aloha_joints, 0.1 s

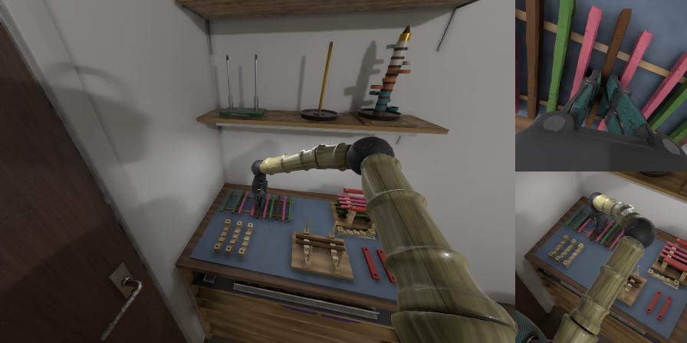R joints 105 21 51 76 -66 -63 59, 888 -104 37, 0 0 -100, 25 97 0, 13. Torso joints 670. Base. Camera 140 -10 693, 86 -9 -51, -11 -99 0
[1.838, 0.366, 0.887, 1.332, -1.150, -1.092, 1.025, 0.12, 0.670, 0.000, 0.000, 0.000]

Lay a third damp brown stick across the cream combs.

[1.844, 0.367, 0.888, 1.333, -1.146, -1.097, 1.024, 0.10, 0.671, 0.000, 0.000, 0.000]
